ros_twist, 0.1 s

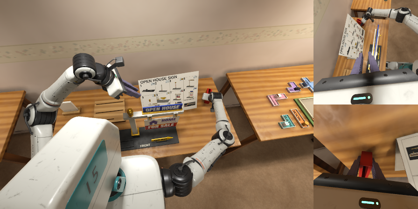R 589 -651 19, 46 -21 -87, 41 91 0, 38. L 415 -110 466, 14 -53 -84, -96 -28 1, 21. Base. Camera 34 -135 1008, 49 -9 -87, -15 -99 2

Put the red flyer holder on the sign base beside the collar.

right_twist: {linear: {x: 0.001, y: 0.000, z: 0.021}, angular: {x: 0.00, y: 0.00, z: 0.00}}
right_gripper: {position: 0.030}
left_twist: {linear: {x: 0.000, y: 0.000, z: 0.000}, angular: {x: 0.00, y: 0.00, z: 0.00}}
left_gripper: {position: 0.021}
cmd_vel: {linear: {x: 0.000, y: 0.000}, angular: {z: 0.00}}
